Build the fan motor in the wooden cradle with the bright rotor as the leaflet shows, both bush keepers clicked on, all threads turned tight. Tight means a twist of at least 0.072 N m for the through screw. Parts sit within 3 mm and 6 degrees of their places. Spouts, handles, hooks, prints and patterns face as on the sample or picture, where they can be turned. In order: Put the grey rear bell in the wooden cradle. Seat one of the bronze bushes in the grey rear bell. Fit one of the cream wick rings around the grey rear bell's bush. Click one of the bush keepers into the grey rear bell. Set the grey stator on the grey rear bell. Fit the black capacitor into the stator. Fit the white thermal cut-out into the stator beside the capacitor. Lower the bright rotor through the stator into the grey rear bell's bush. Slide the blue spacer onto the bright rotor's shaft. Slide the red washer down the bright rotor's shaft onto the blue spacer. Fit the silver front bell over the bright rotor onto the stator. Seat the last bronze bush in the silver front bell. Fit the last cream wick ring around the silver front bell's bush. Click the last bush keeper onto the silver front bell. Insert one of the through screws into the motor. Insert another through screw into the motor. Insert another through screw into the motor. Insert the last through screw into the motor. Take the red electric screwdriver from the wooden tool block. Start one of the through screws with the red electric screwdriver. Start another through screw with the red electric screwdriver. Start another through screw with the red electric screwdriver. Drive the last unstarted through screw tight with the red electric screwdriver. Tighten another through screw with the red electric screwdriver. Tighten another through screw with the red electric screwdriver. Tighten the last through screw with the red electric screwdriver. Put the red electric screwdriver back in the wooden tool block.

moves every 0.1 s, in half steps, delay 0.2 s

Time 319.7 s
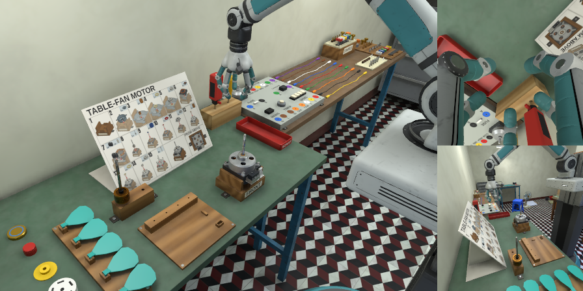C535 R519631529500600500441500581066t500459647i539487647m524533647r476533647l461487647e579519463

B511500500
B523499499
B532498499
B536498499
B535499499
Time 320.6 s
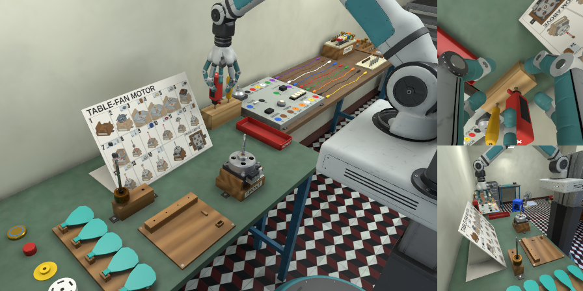C535 R505632544500600500441500581066t500459647i539487647m524533647r476533647l461487647e566519477

hold
hold
hold
hold
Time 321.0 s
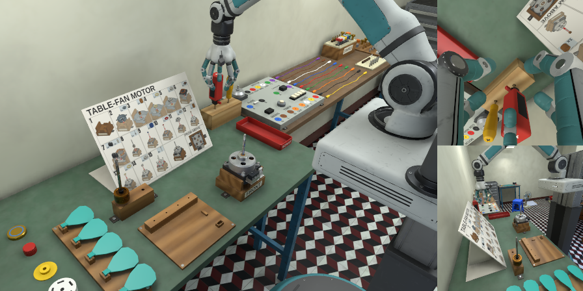C535 R505631544500600500441500581066t500459647i539487647m524533647r476533647l461487647e565519478

hold
hold
R503486511
R501476526
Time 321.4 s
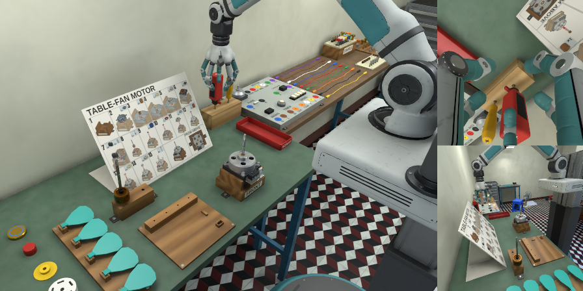C535 R505632545500600500441500581066t500459647i539487647m524533647r476533647l461487647e565519478

R499478553
R497486572
R496494581
R497496580
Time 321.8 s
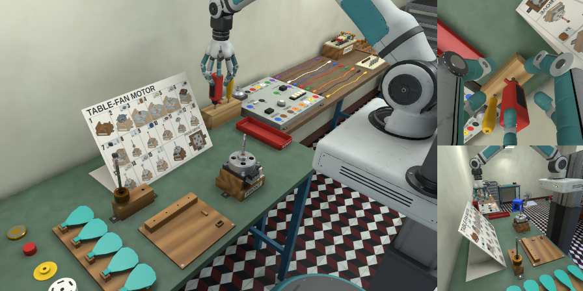C535 R504628550500600500441500581066t500459647i539487647m524533647r476533647l461487647e565522481

R498496562
R501496542
R501496522
hold
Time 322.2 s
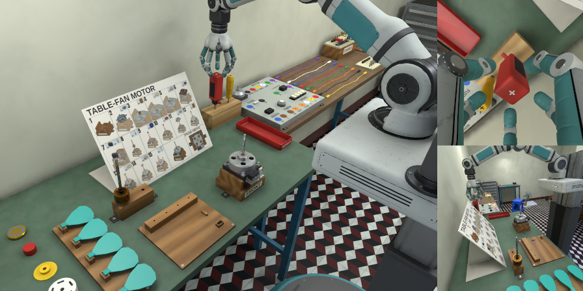C535 R503627567500600499441501581066t500459647i539487647m524533647r476533647l461487647e563535490

hold
hold
R500520500
R497544501
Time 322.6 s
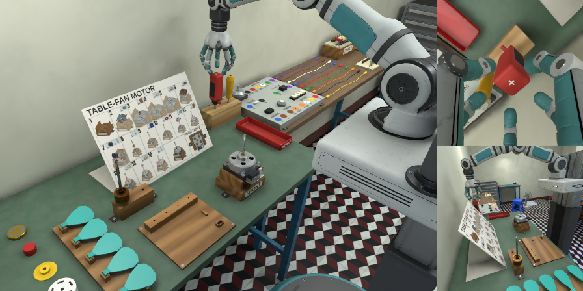C535 R503627570500600500441500581066t500459647i539487647m524533647r476533647l461487647e563538491

R497564501
R499572502
R503576499
R503574499
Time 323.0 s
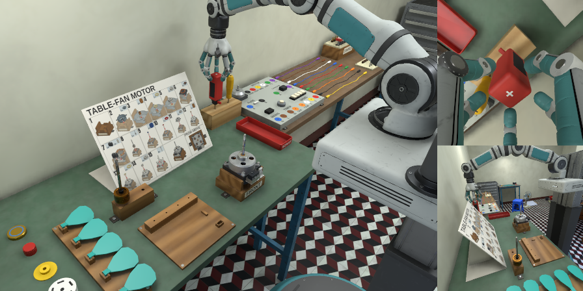C535 R502635570500600500441500581066t500459647i539487647m524533647r476533647l461487647e561543493

R503560499
R501544498
R501526498
R502518497
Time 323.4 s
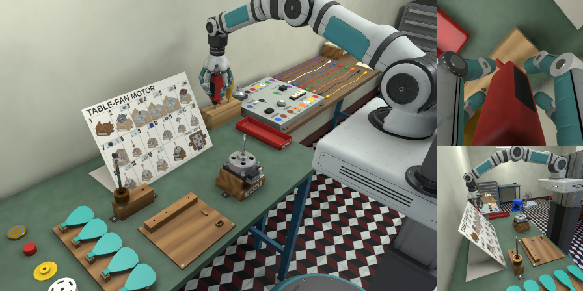C535 R502651570500600500441501581066t500459647i539487647m524533647r476533647l461487647e560551495

R503508499
R503502499
hold
hold
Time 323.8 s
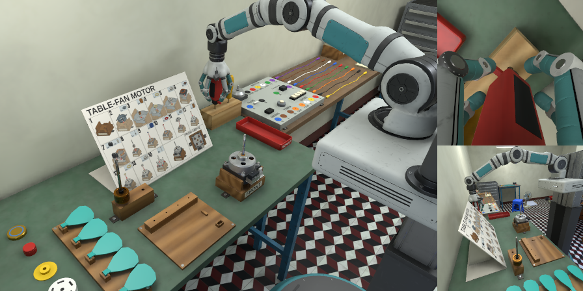C535 R502656570500600500441500581066t500459647i539487647m524533647r476533647l461487647e559554495

Rt500502500i498501500m499498500r501498500l503501500
Rt500506500i495502500m497496500r503495500l506502500
hold
Rt500506500i495502500m497496500r503496500l506502500
Rt500506500i495502500m497496500r503496500l506502500
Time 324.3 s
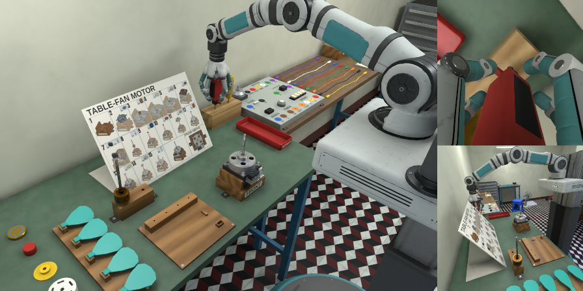C535 R502656570500600500441500581060t500463647i536488647m522531647r477531647l465488647e559554495

Rt500506500i495501500m497496500r503496500l506502500
Rt500506500i495501500m497496500r503496500l506502500
Rt500506500i495501500m497496500r500500499l501501499
Rt500501500i495502500m497496500r500500499
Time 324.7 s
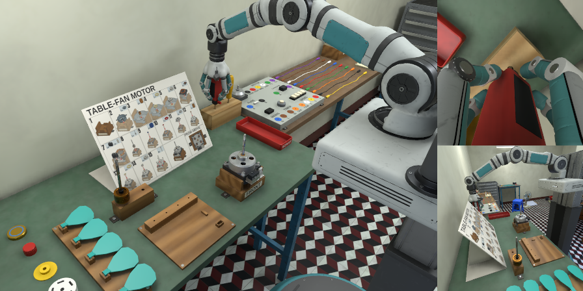C535 R502656570500600500441500581049t500470647i531490647m519527647r480527647l470490648e559554495

Ri495502500m497496500
Ri495502500m500499500
Rt500509497i491503496m495492496r506492497l511503496
Rt500521490i476508486m485479486r516478488l527508487
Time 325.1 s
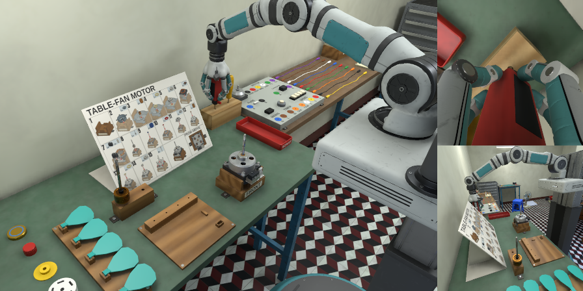C535 R502656570500600500441500581046t500471647i526491647m517524647r480528647l469490647e559554495

Rt500531482i464512473m477468474r524467476l539512474
Rt500532480i461512470m476466471r525465473l541512471
Rm477466471r524466473
Rl539511472
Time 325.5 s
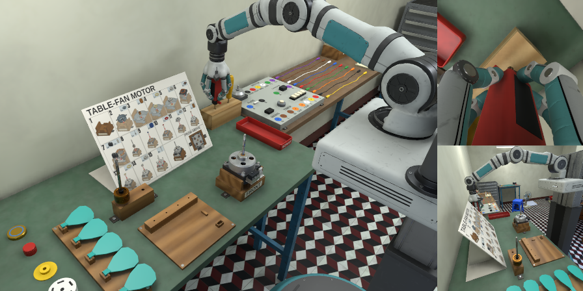C535 R502656570500600500441500581041t500474647i525493646m515523646r481526646l472492646e559554495

Rt500526485i467510478m482471479r520471480l533509480
Rt500523488i471508482m485475483r517475484l529507484
hold
Rt500525486i469509480m483473481r519473482l531508481
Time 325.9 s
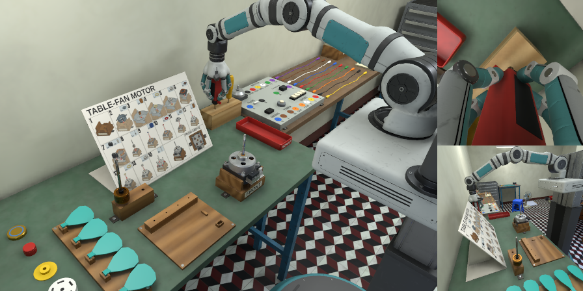C535 R502656570500600500441500581041t500474647i525492646m515523646r481526646l472492646e559554495

Rt500526485i468509478m482471479r520472480l533508480
R501496498
R501476498m483471479
R503448499
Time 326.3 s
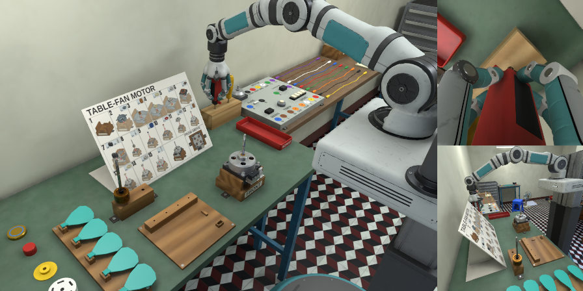C535 R502656570500600500441500581041t500473647i525492646m515523646r481526646l472492646e559554495

R503416499t500529483i464510474m481468476r522469477l536509476
R504402493t500531480i461511470m479466472r524466473l539510472
R508410475
R513428450
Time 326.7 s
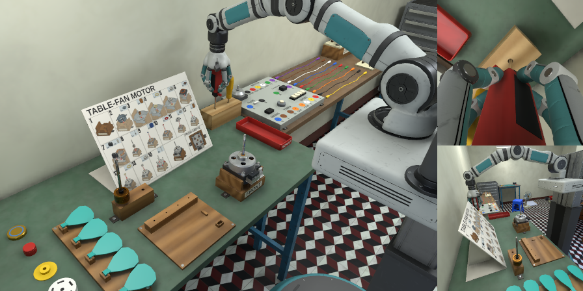C535 R502644570500600500441500581041t500473647i525492646m515523646r482526646l472492646e560548494

R520456423
R526476406
R528488398
R527488400
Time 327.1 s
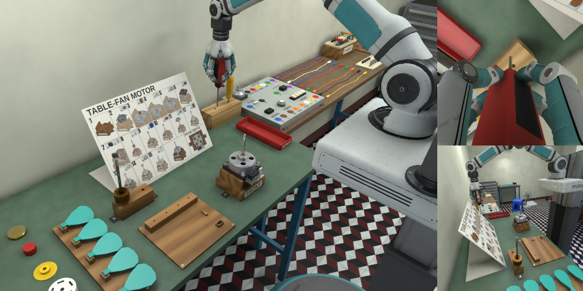C535 R505632558500600500441500581041t500474646i525492646m515523646r482526646l472492646e564530487

R527490400
R527490400
R528490398
R528490398
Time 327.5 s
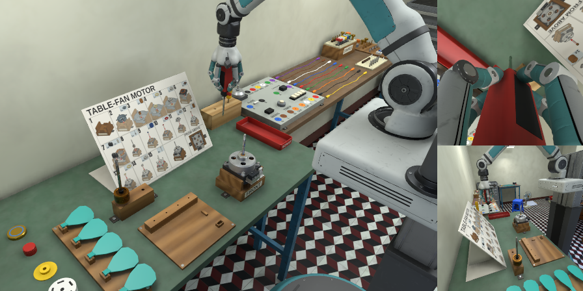C535 R511630536500600501441499581041t500474646i525492646m515523646r482526646l472492646e568513475

R529490401
R529490401
R527490400
R527490400
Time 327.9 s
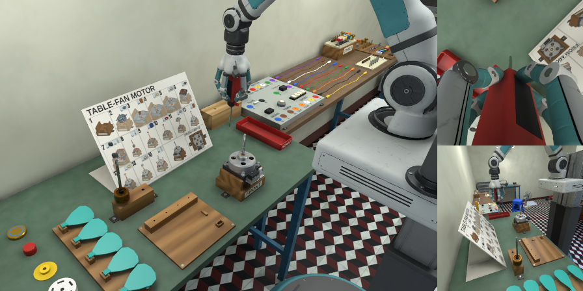C535 R516629515500600501441499581041t500474646i525492646m515523646r482526646l472492646e573502462

R527490404m480465472l539509473
R525492410
R521492429
R516494449
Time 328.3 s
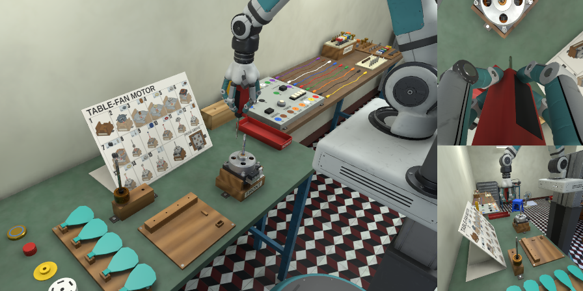C535 R521628493500600501441499581041t500474646i525492646m515523646r482526646l472492646e580495451

R510494476
hold
R503496502
hold
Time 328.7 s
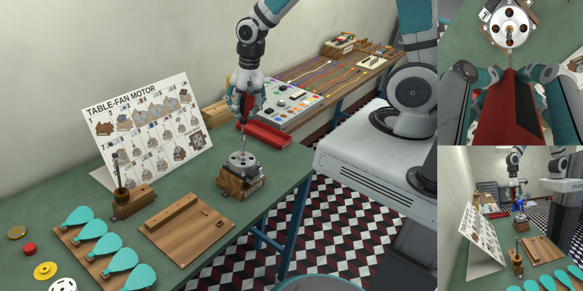C535 R524627484500600500441500581041t500474646i525492646m515522646r482526646l473492646e583492445

hold
hold
Ri461511469m481465473
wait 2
R503508495
R502520492501500498500
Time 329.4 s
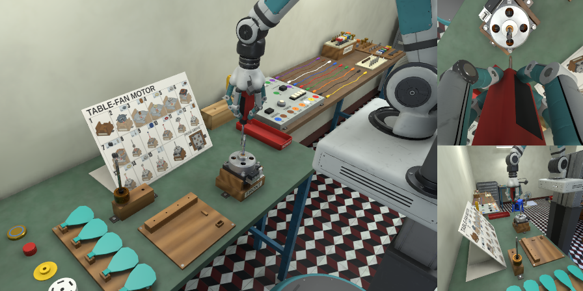C535 R524627484500600500441500581041t500473646i525492646m515522646r482526646l473492646e584492445

R501520494
R501512498
R503506502
R505504503
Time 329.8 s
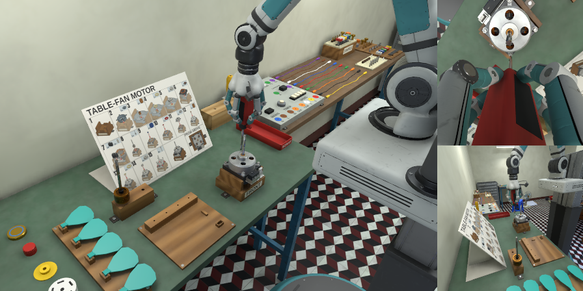C535 R524631483501600500441500581041t500473646i525492646m515522646r482526646l473492646e581493446

Rr523467474l539508473
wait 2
R503498499
R504502498
Rt500531481i460511468
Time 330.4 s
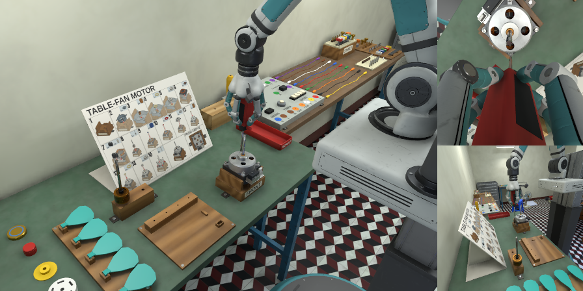C535 R524633483501600500441500581041t500473646i525492646m515522646r482526646l473492646e580493447

R503500499
R504500500
R504502500
hold
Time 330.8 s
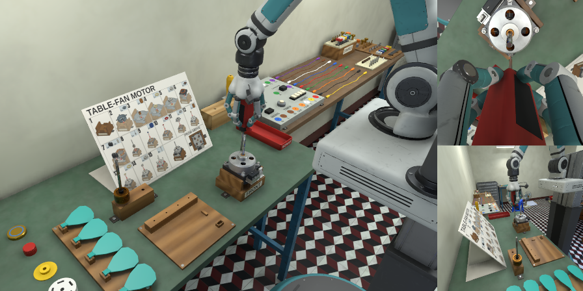C535 R524633483501600500441500581041t500473647i525492646m515522646r482526646l473492646e580494447

hold
R503502499
hold
R503504499
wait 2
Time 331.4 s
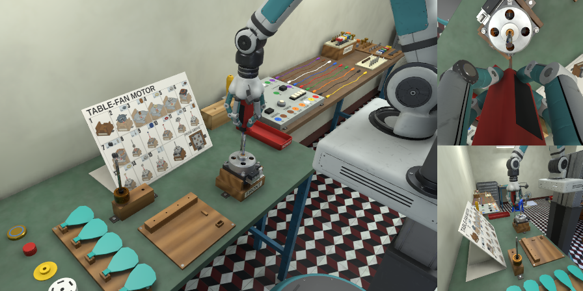C535 R524634483501600501441500581041t500473647i525492646m515522646r482526646l473492646e579494447

hold
R504504500
hold
Rm482465473r522467474l539507473
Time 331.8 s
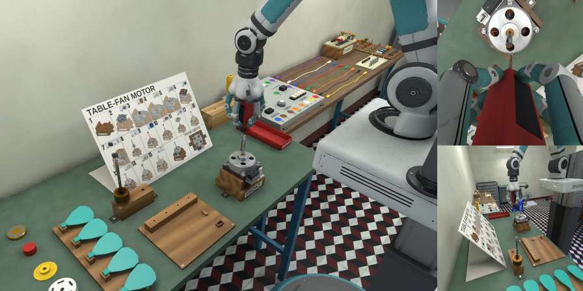C535 R524634483501600501441500581041t500473647i525492646m515522646r482526646l472492646e579494447

hold
hold
hold
R504504500
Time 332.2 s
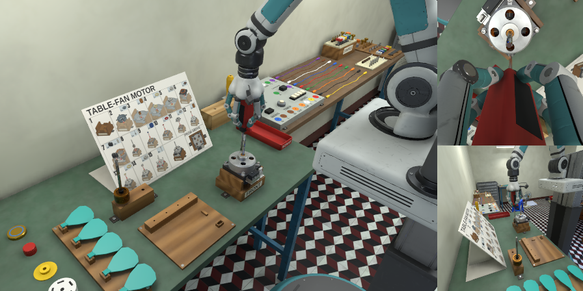C535 R524634483501600500441500581041t500473647i525492646m516522646r482526646l473492646e579494447

hold
R503498499
R503490499
R503480499
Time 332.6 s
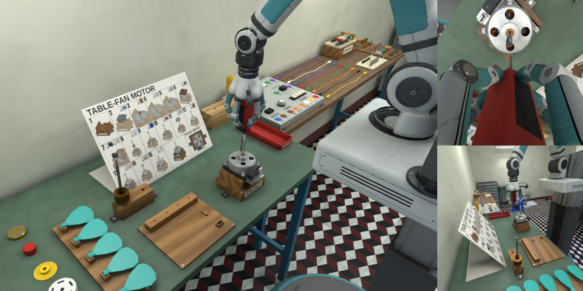C535 R524634483501600500441500581041t500473647i525492646m516522646r482526646l473492646e579494447

R504472500
R504478500
R503488499
Ri459511467m483465474r522468475
